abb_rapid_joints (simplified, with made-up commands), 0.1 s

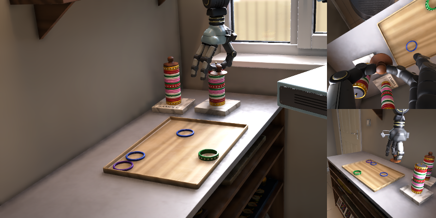R joints -47 27 -45 122 29 42 -102, 582 95 220, 0 1 -100, 9 100 1, 20, tips 0 -23 157, 30 94 176, 0 20 160, -30 95 176. Torso joints 523. Camera -699 1263 671, 78 -54 -33, -59 -80 -8
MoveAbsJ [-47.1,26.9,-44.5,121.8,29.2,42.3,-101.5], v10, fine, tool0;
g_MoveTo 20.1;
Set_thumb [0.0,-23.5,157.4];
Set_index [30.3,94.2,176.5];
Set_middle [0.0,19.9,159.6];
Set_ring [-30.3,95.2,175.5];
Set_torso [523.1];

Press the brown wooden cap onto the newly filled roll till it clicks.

MoveAbsJ [-42.1,27.6,-45.1,118.2,28.2,45.0,-103.6], v400, fine, tool0;
g_MoveTo 5.2;
Set_thumb [0.0,-15.1,153.9];
Set_index [30.3,94.3,176.4];
Set_middle [0.0,6.9,153.7];
Set_ring [-30.3,95.3,175.5];
